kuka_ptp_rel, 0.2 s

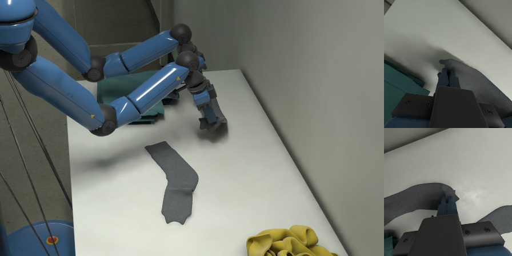R joints -20 32 85 -10 -97 25, 659 -45 918, 39 -5 -92, -14 -99 -1, 4. L joints -5 31 87 -6 -97 28, 676 190 917, 36 8 -93, 41 -91 8, 8. Torso joints 634. Base. Camera 202 -1587 1965, 20 80 -56, 97 -22 4

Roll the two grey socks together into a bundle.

R: PTP_REL {A1 4.31, A2 -2.96, A3 5.38, A4 1.28, A5 -1.33, A6 -4.32}
R: GRIP(2.7)
L: PTP_REL {A1 -4.72, A2 -0.22, A3 0.67, A4 -1.76, A5 -0.11, A6 4.23}
L: GRIP(8.3)
